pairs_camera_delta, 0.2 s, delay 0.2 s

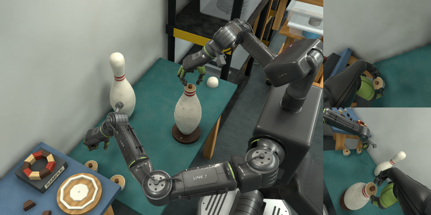R 119 -102 1177, 2 68 74, -100 -2 4, 34, tips 15 22 124, 24 71 125, 7 71 125, -10 40 66, -22 39 59. L -258 160 1227, 1 68 74, 99 9 -10, 34, tips 15 -22 124, 24 -71 125, 6 -71 125, -10 -40 66, -21 -39 59. Base. Camera 1128, -1 -68 -74

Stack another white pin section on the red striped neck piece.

R: position x=+15 y=-49 z=+22 rotation rx=+0.0 ry=+1.2 rz=+1.2 grip=-1 thumb thumb_x=+0 thumb_y=+0 thumb_z=+0 index index_x=+0 index_y=+0 index_z=+0 middle middle_x=+0 middle_y=+0 middle_z=+0 ring ring_x=+0 ring_y=+0 ring_z=+0 little little_x=+0 little_y=+0 little_z=+0 | L: position x=-3 y=+8 z=+5 rotation rx=+0.0 ry=-1.0 rz=-1.3 grip=+1 thumb thumb_x=+0 thumb_y=+0 thumb_z=+0 index index_x=+0 index_y=+0 index_z=+0 middle middle_x=+0 middle_y=+0 middle_z=+0 ring ring_x=+0 ring_y=+0 ring_z=-1 little little_x=+0 little_y=+0 little_z=+0 | base forward=+0 left=+0 turn_left=+0.0
